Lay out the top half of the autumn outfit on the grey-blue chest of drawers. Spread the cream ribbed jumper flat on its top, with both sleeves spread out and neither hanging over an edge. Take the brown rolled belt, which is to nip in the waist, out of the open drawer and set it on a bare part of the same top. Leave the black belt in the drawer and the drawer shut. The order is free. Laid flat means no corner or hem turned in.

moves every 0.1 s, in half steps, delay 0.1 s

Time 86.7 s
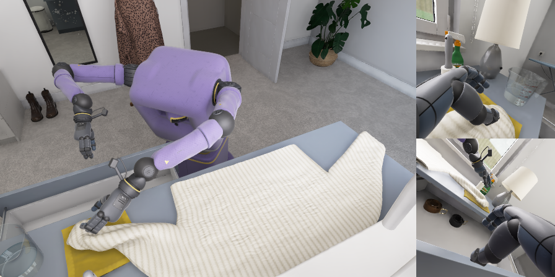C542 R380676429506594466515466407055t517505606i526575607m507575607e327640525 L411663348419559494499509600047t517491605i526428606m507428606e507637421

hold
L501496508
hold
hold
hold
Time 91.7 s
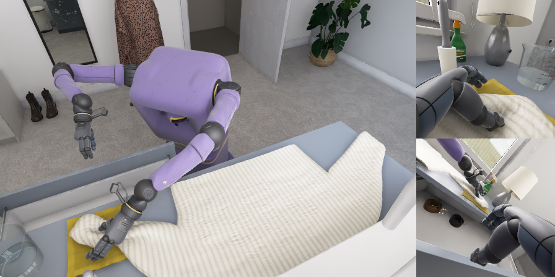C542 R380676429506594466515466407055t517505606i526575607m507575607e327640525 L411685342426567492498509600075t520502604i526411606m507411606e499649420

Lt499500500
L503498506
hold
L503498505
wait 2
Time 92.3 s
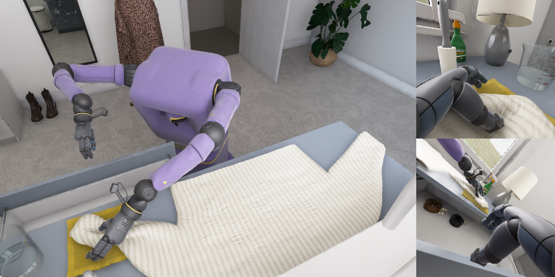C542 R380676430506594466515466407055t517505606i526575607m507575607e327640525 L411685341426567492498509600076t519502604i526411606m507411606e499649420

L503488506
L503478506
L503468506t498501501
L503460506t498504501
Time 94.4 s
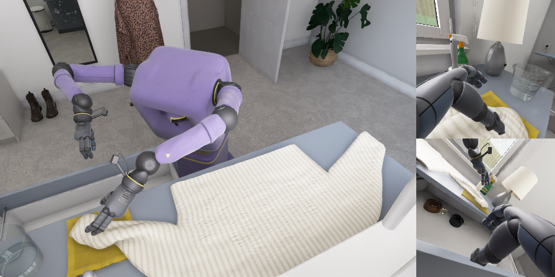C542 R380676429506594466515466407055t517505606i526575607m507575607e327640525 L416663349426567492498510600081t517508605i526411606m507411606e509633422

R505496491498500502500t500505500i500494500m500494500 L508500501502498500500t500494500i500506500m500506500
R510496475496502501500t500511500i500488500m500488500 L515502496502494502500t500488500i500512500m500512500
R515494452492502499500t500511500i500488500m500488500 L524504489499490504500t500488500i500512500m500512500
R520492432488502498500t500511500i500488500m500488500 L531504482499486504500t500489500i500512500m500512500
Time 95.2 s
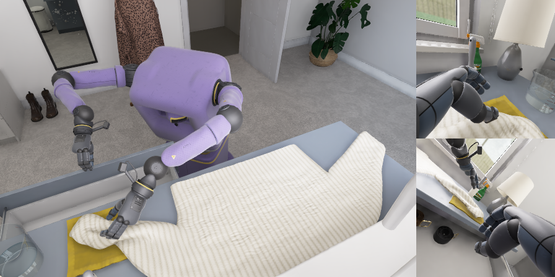C542 R387674404506588453511452413015t517524606i526554607m507554607e335643505 L427665341426563477478509597033t517484606i526435607m507435607e514632421

R529492407484504498500t501512496i500489496m500493498 L553512469499476506500t500492500i500505500m500505500
R527492407484502498500t500504499i500497499m500498499 L551512467499476506500t500498500i500505500m500505500
R527494407486502500500t501512497i500493497m500497499 L547522470499480506500t500501500i500501500m500501500e503520494
R525500407490502499500t500497501i500501501m500502501 L544534474499486504500t500494498i500506498m500504499
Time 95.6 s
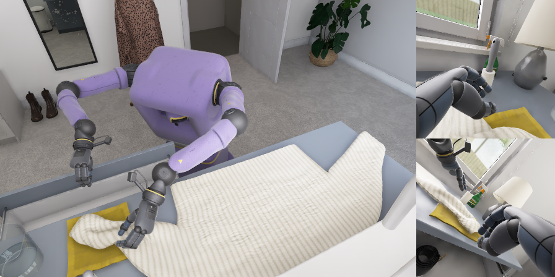C542 R393673383506582444509443418001t517532604i526549605m507549605e346648490 L438669333428559464461508592021t517479606i526442607m507442607e518636420

R525504405494502499500t500505499i500496499m500499500 L540544477t500498500i500501500m500501500
R523508406t499494502i500504502m500504502 L533550482t500492498i500506498m500503499
R520514416 L521544491t500502500i500499500m500499500
R516518430i500504501m500504501 L510536497t500501500
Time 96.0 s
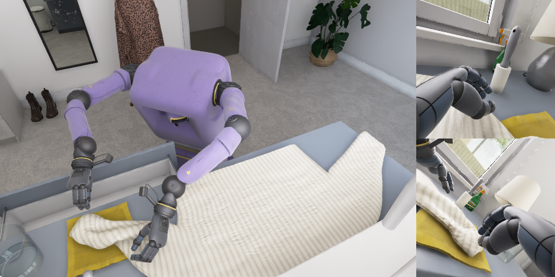C542 R398676363506581442508442419004t517530605i526551606m507551606e363650477 L445679329428559462459508591012t517473605i526445606m507445606e521642419

R510524457 L504526501t500503501i500498501m500498501
R504530484 L502520502
R498530500 L499514504
R499524506 L499512506
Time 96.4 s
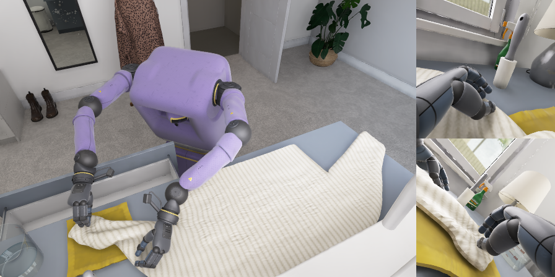C542 R399682356506581442508442419008t516528605i526552606m507552606e372654472 L446685328428559462459508591017t517476605i526443607m507443607e521646418

R501520506 L499512504
R501522506 L499514504
Lt499500500
R499512504
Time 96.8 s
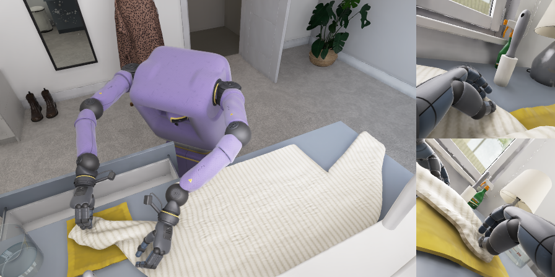C542 R399684357506581441508441420004t516533604i526552606m507552606e372656472 L446686328428558462459509591017t518476606i526443607m507443607e521647418

Rt501494502 Lt498500500
Rt501492502
Rt501491503
Rt501490503 L500510502t497500500
Rt501489503
Rt501488503 L503510494500498500500
Rt501487503 L506510485500496502500
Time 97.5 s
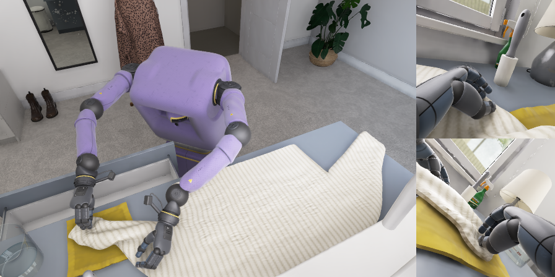C542 R399684357506581441508441420004t517533605i526552606m507552606e372656472 L446686328428558462459509591016t517476606i526444606m507444606e520648418

Rt501486503 L510510475499492504500
L510510471497492504500
Rt500485502 L510510471497492504500t498500500m500498501
Rt500484502 L512510469497490506500m500497501
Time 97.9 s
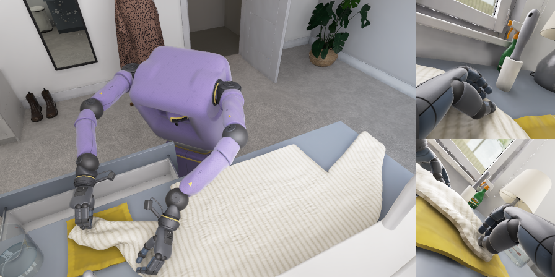C542 R399684357506581441508441420004t517532605i526552606m507552606e372656472 L447686323428555457454509588016t517476606i526445606m507445606e517651417

L512510469497490506500
Rt500483503 L512510469497490504500
L512510473499492504500m500496501
R501512504t500483503 L509508477499494504500
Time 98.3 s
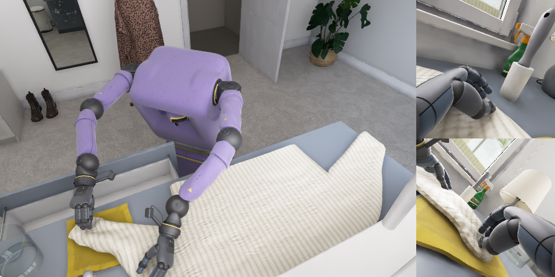C542 R399684356506581441508441420006t517531605i526552606m507552606e373656472 L450687316429551451448509585016t517477606i526445606m507445606e511655418

Rt500482502 L506508487498496502500
Lm500495501
hold
Rt500482503
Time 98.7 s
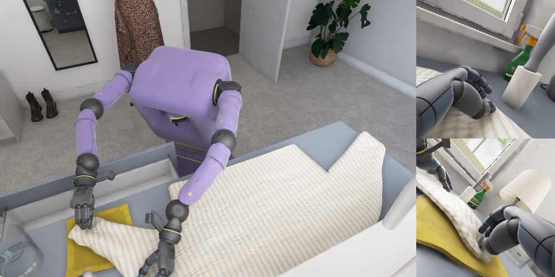C542 R399684356506580441508441420007t517530605i526552606m507552606e373656472 L450687313429549449446509584017t517477606i526444606m507444606e509657418

R501512504 Lt498499499
R501502504t500494502i500498500m500499500
R499490504t500496501i500500501m500500501
R499468504i500501500m500501500 L503498505t498499500m500495502
R499448508i500501500m500501500 L503486506
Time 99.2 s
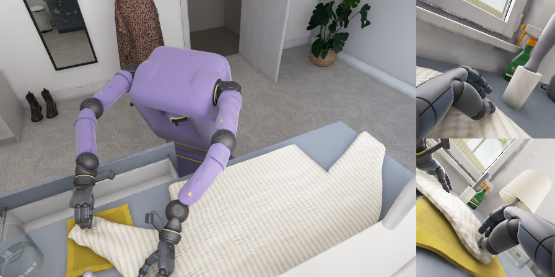C542 R399682356506581442508441419008t517529606i526552607m507552607e373653472 L450687313429549449446509584017t517477605i526444606m507444606e509656418

R496440526502498500500e480450513 L503466506
R489446551508498501500t500501500 L501446510t499499500
R479468578512498502500 L494436525501504494500t501500500m500499500
R477490596516498502500t500502499 L492444543500508486500m500501499
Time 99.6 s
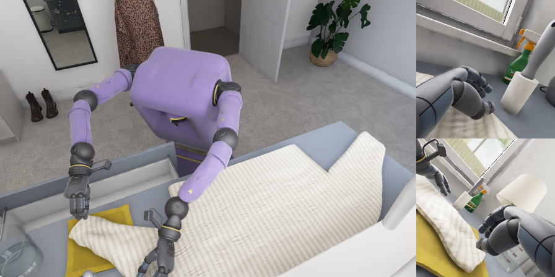C542 R397671363506583445509444417011t517526606i526553607m507553607e363642478 L450679314430550450446509584018t515476605i526442607m507442607e512650418

R473502603518496501500 L487460561501512480500e536450505
R473502603518496501500 L486476573502514474500e531450506
R471504603518496502500 L483484578500516470500t501500500m500501500e529456510
R473504603518496502500 L483484578500518470500e525460512
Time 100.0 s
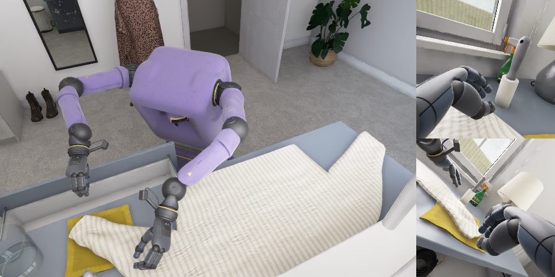C542 R392672384506589455512455412009t517528605i526553607m507553607e347636492 L447672326435562456456517588017t516476605i526443607m507443607e521638420

R473504603518498502500 L483484576500518470500e515464510
R474506601516498500500 L482486574502518470500e510464514
R474516599 L482494570502518470500e500466512
R474526599504498501500 L483500564500518472500e497472510
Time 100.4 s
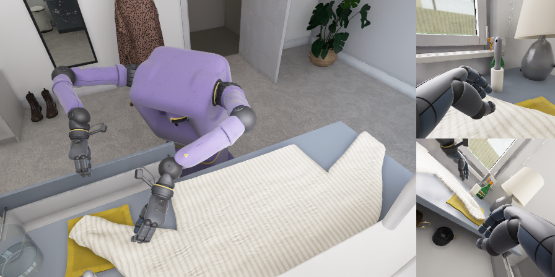C542 R386673406505594465514465407009t517528605i526553607m507553607e336633508 L444669342445576465473524593017t517476605i526443607m507443607e525630423

R477526592 L483502562500518472500e495478507
R478524582 L482504560500518470500e494492503
R485516563 L482502560500518470500e487494504
R490512543 L484504560502518470500
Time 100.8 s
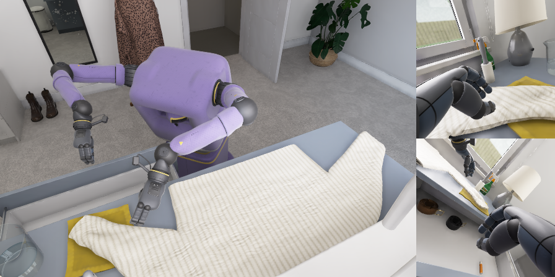C542 R380679425505594466515465407009t517528605i526553607m507553607e328637522 L440670355459586471492528596017t517476605i526443607m507443607e525626424

R495506522 L484504560502518472500
R499500508 L484504560500516472500
L483504562500516470500
L483504562500518470500
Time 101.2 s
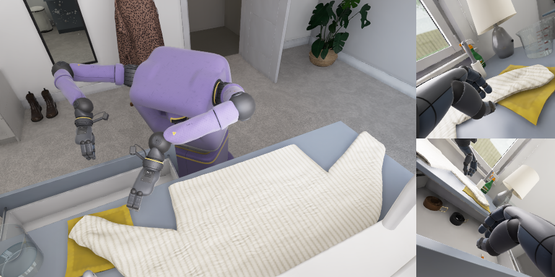C542 R379680429505594466515466407009t517528605i526553607m507553607e327638525 L437672368475594476510527596017t517476605i526443607m507443607e521621426

L484504560500518470500e470474514
L484504560502518470500
L483504562502516472500
L484504560500516472500e470502500
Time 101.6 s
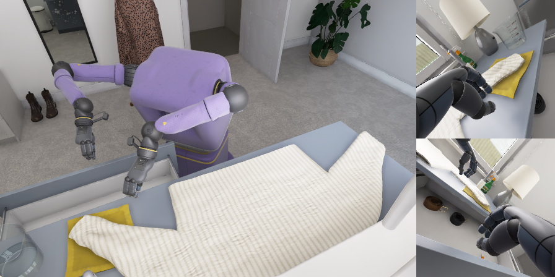C542 R379680429505594466515466407009t517528605i526553607m507553607e327638525 L433673381494598479528522593017t517476605i526443607m507443607e515615429

L484506560500518470500e470504500
L484506560500518470500
L484504558500516474500
L487502553501514476500
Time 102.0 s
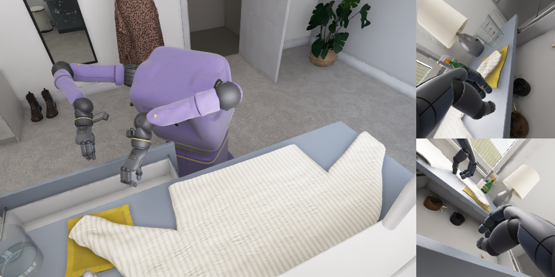C542 R379680428505594466515466407009t517528605i526553607m507553607e327638524 L430675394513597479544514589017t517476605i526443607m507443607e509614431

L491502537501510482500
L495502523500506488500
L498500514501504494500
hold
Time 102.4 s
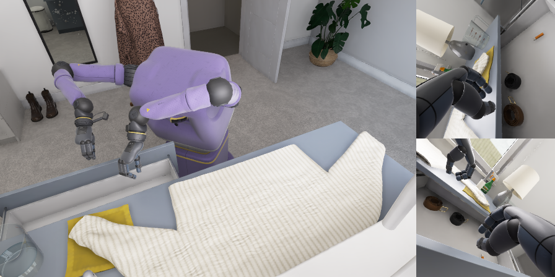C542 R379680429505594466515466407009t517528605i526553607m507553607e327638524 L428676401523595478551507586017t517476605i526443607m507443607e504613432

hold
hold
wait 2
L502498498
hold
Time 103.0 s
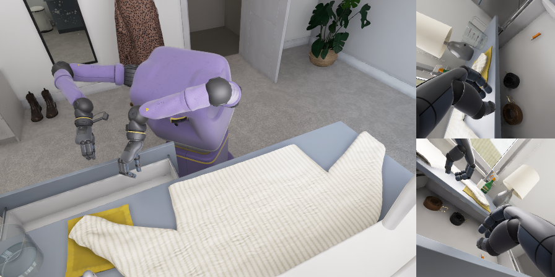C542 R379680429505594466515466407009t517528605i526553607m507553607e327638525 L428676401523595478552507585017t517476605i526443607m507443607e504613432

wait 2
R502498502
R502500500 L502498500
Re503494494 Le494496501
Re507488495 L502500500e492492503
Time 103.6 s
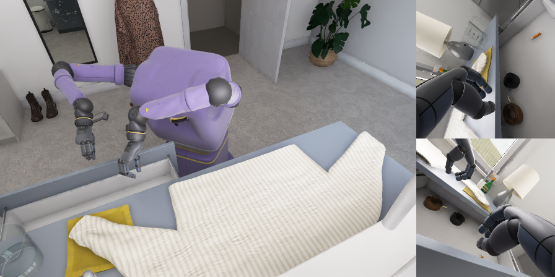C542 R379681428505594466515466407009t517528605i526553607m507553607e327638524 L428676401523595478552507585017t517476605i526443607m507443607e504612432

R502496502500500500500e506486497 Le490490503
R502502502e507486495 Le490492503
Re509484495 Le490490503
Re511482495 Le489488505
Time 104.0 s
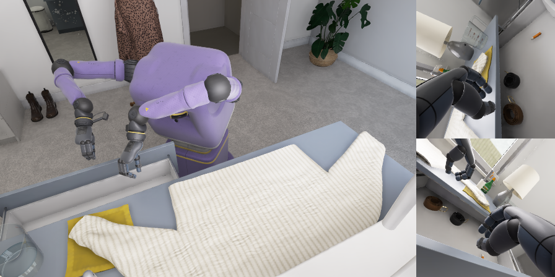C542 R379681429505594466515466407009t517528605i526553607m507553607e329634525 L428676401523595478552507585017t517476605i526443607m507443607e503609434

Re511478495 Le489484507
Re511482495 Le489488507
Re511484495 Le489490505
Re513480496 Le489488507
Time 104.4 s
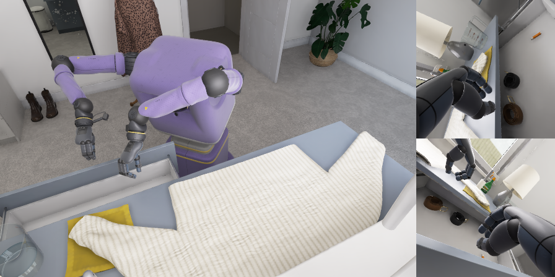C542 R379681428506594466515466407009t517528605i526553607m507553607e331630525 L428676401523595478552507585017t517476605i526443607m507443607e501605435

R501498504e513480496 Le487486508
Re513482496 Le489488509
R502498502e511486495 L502498502e491492507
Re511488495 L502496502e491494505
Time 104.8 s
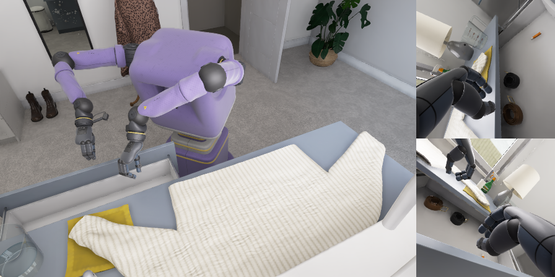C542 R379680429506594466515466407009t517528605i526553607m507553607e333626525 L428676401523595478552507585017t517476605i526443607m507443607e499601437

Re509492495 Le493496505
Re506492497 Le495496503
R502496502 L504496503
L502494500
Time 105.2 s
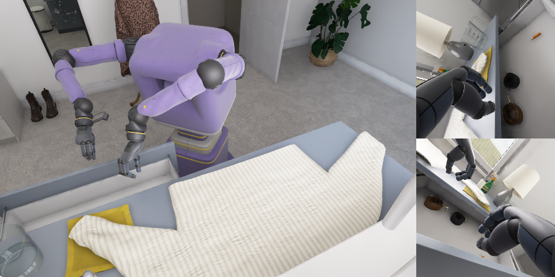C542 R379681429506594466515466407009t517528605i526553607m507553607e334624525 L428676401523595478552507585017t517476605i526443607m507443607e498600438

hold
hold
hold
hold
R502500500t500494500i500506500m500506500
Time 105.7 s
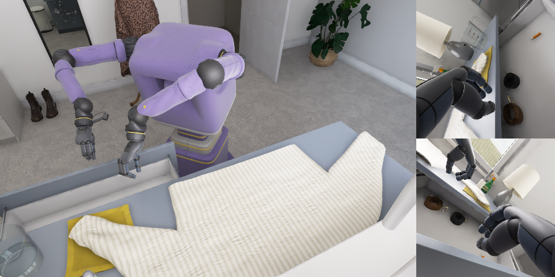C542 R379680429506594466515466407009t517528605i526553607m507553607e334624525 L428676401523595478552507585017t517476605i526443607m507443607e499600438

R504504501t500482500i500518500m500514500
R504510501t500478500i500522500m500520500
R504514503m500516500
R504520503500500502500m500509500
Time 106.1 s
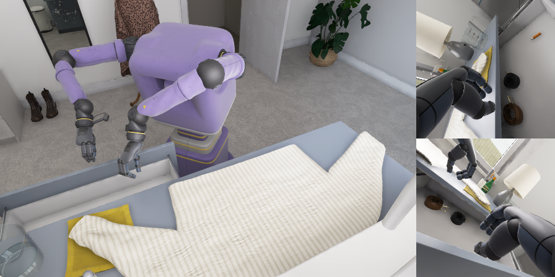C542 R379682428506594466515466407042t517511606i526569607m507569607e334626525 L428676401523595478552507585017t517476605i526443607m507443607e499600438

R504526501t500496500
R504532501
R502536502m500501500
R502538502
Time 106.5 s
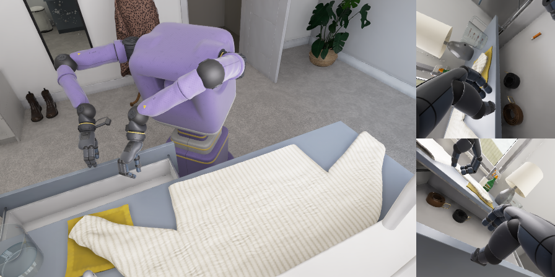C542 R380689428505594466515466407054t517505605i526575607m507575607e335631524 L428676401523595478552507585017t517476605i526443607m507443607e499600438

R504538503e506544499
R504534503e506548503
R502530502e506544503
R500524502e506534501
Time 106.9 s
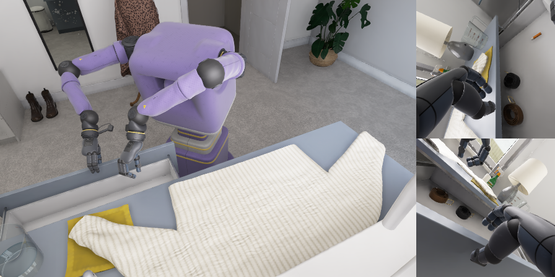C542 R380697429505594466515466407055t517505606i526576607m507576607e335640525 L428676401523595478552507585017t517476605i526443607m507443607e498600438

R502518500e506526501
R504514503e506522499
R504514503e506522499
R502514500e506520499
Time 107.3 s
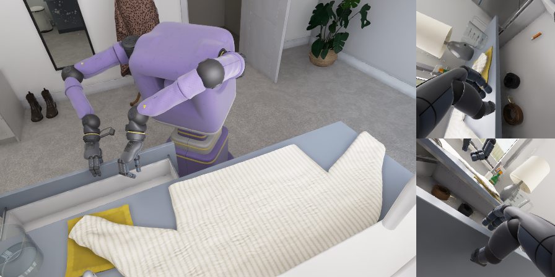C542 R380702429505594466515466407055t517505606i526576607m507576607e336645526 L428676401523595478552507585017t517476605i526443607m507443607e498600438

R502514500e506520499
R502510502e504516501
R500506502e504516501
Re504510499
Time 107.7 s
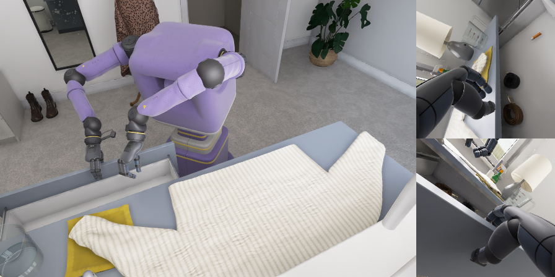C542 R380705428505594466515466407055t517505606i526576607m507576607e337649526 L428676401523595478552507585017t517476605i526443607m507443607e498600438

hold
hold
hold
R501498508 L502500502500500502500t500512500i500488500m500488500
R498498516e496508512 L501502504502498502500t500515500i500485500m500485500e505518491
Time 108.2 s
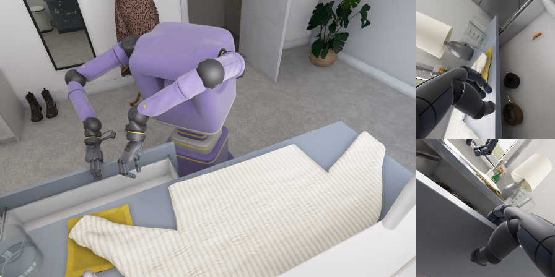C542 R380705428505594466515466407055t517505606i526576607m507576607e337650527 L428676401523595478552507585017t517476605i526443607m507443607e499600438

R492496525e495512523 L501506506501498504500e508526487
R490496531e492508531 L501510504501498506500e510526487
R484496542e488506541 L501512506503498508500e510526489
R481498552e487508551 L499516510505498509500e510530487
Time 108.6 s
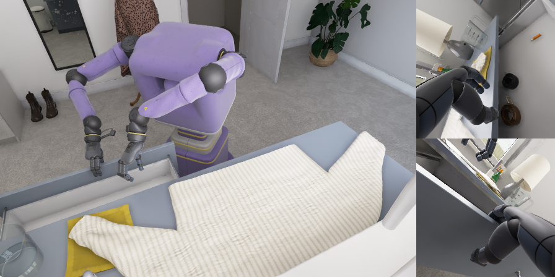C542 R378705434505594466515465407057t517505606i526577607m507577607e335651534 L427678402520596480550508586045t517490605i526429607m507429607e501604436

R473498563m500497500e485508565 L498520512505496511500t500501500e512538486
R472498569m500496500e486504569 L498522514504496513500e514546484
R472498569e490502571 L498526512506496513500e516550484
R472498569m500496500e492496570 L499528510506494513500e512544489
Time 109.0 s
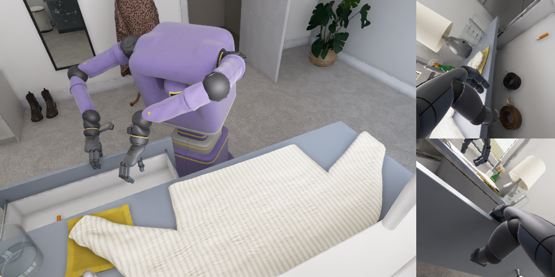C542 R372705446505594466515466407057t517505606i526578607m507578607e332652548 L427683404512598484547509588047t517491605i526429607m507429607e504613433

R473498567m500496500e493490566 L498530512507496511500
R475498563m500495500e496488560 L499534510505498511500
R478498554e499490552 L501538506503498506500
R484498544m500496499e500492540 L501542504
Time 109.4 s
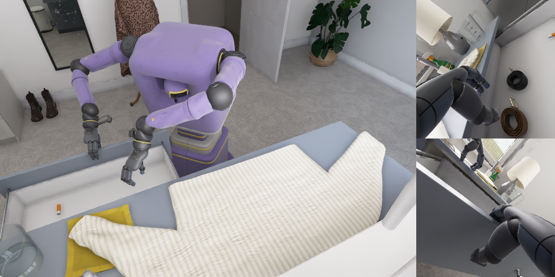C542 R366705459505594466515466407056t517505606i526576607m507576607e331650562 L426691406504599488544509589047t517491605i526429607m507429607e505619432

R487498533m500496499e500492528 L502542502
R492498525 L502540502500500502500
R495498520 L502534500
R496496516 L502532502
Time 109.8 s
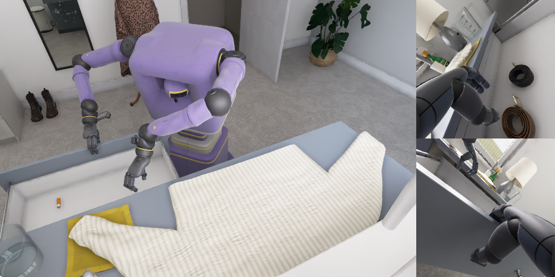C542 R364705465505594466515466407055t517505606i526576606m507576606e331647567 L426700406504599489544509590047t517491605i526429607m507429607e504625432

R499486510 L502524500
R501474504 L504518503
R505452497500500500500 L502510502
R505436495m500497500 L502506502
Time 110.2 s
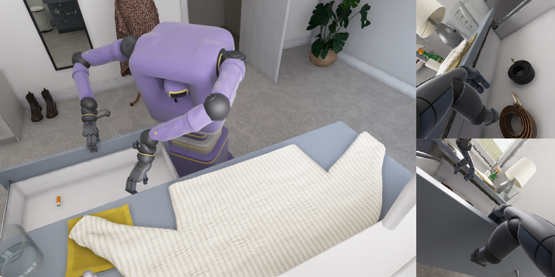C542 R363702466505594466515466407054t517505606i526575606m507575606e330644568 L426706406504599488544509590047t517491605i526429607m507429607e503629432

R505430493m500499500 L502502500
R505432493m500501500
R505446495 L502498500
R505464497m500501500
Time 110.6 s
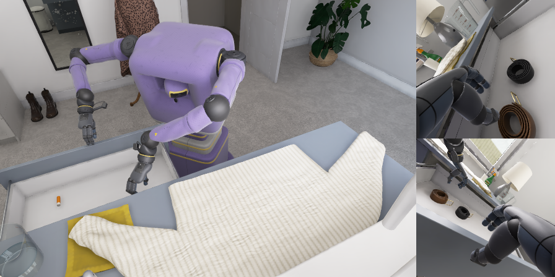C542 R364688465505594466515466407054t517505606i526575606m507575606e329639569 L426706406504599488544509590047t517491605i526429607m507429607e503629432

R504482499
R504492501
hold
hold
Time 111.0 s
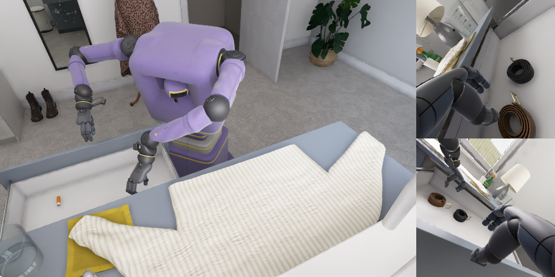C542 R364685464505594466515466407055t517505606i526575607m507575607e329639568 L426707406504599488544509590047t517491605i526429607m507429607e503629432

L502510500498498498500
L502528498499498496500e491536505
L502552498497496494500e487558508
L505570493495494491500e484574514
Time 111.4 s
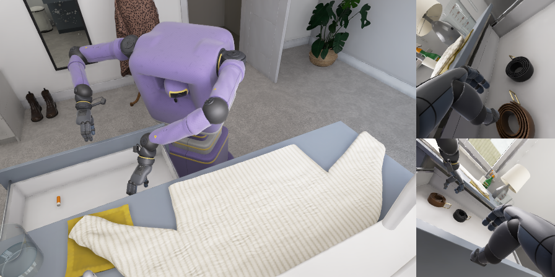C542 R364685465505594466515466407055t517505606i526575607m507575607e329639568 L426713406507599487542509590047t517491605i526428607m507428607e501635433

L509574481497496494500
L516568470
L513552476498498500500
L508542489
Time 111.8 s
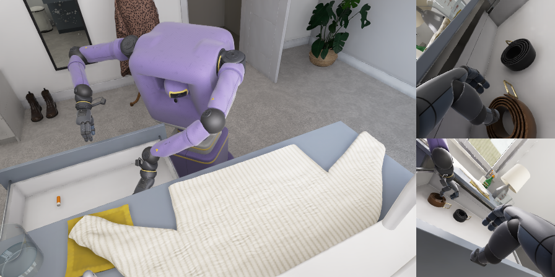C542 R364685464505594466515466407055t517505606i526575607m507575607e329639569 L428728401511598486540508591047t517491605i526428607m507428607e499647435

L505532497
L502528500
L502526500
L502522500
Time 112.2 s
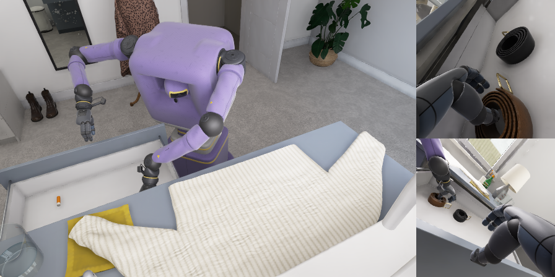C542 R364685465505594466515466407055t517505606i526575607m507575607e329639569 L428735400511598486540509591047t517491605i526428607m507428607e498653438

hold
L502500502
L502498502
hold
Li500505500m500505500
hold
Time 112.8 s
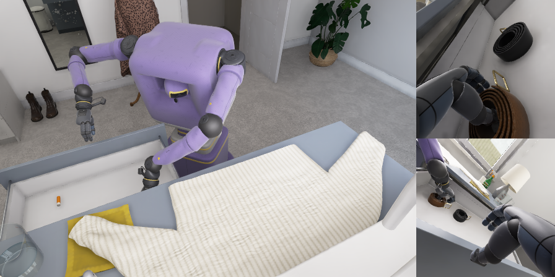C542 R364685465505594466515466407055t517505606i526575607m507575607e329639568 L428736400511598486540509591047t517491605i526429607m507429607e497654438

Li500505500m500505500
Li500505500m500505500
Li500505500m500505500
Li500505500m500505500
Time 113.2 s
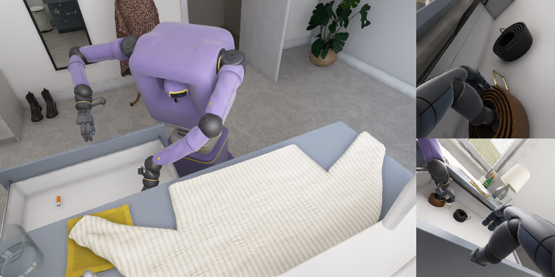C542 R364685465505594466515466407055t517505606i526575607m507575607e329639568 L428737400511598486540509591040t517491605i526435607m507435607e497654438

Li500505500m500505500
Li500505500m500505500
Li500505500m500505500
Li500505500m500505500
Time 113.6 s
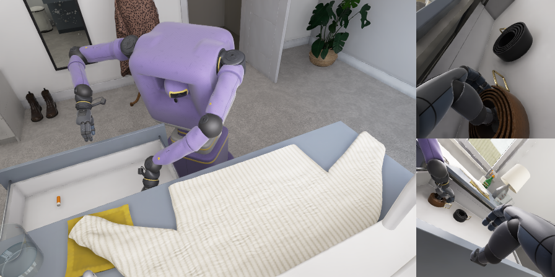C542 R364685464505594466515466407055t517505606i526575607m507575607e329639568 L428737400511598486540509591034t517491605i526441607m507441607e497654438

Li500505500m500505500
Li500505500m500505500
Li500505500m500505500
Li500500499m500506500
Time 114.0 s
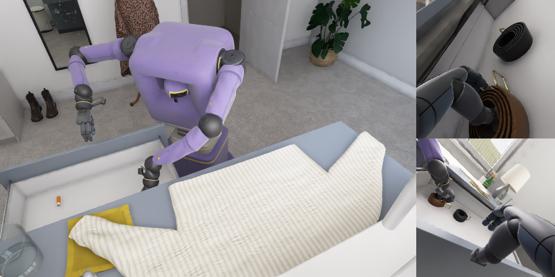C542 R364685464505594466515466407055t517505606i526575607m507575607e329639568 L428737400511598486540509591029t517492605i526447607m507447607e497654438

Lt500499500m500506499
Lm500506499
Li500498500m500506500
hold
hold
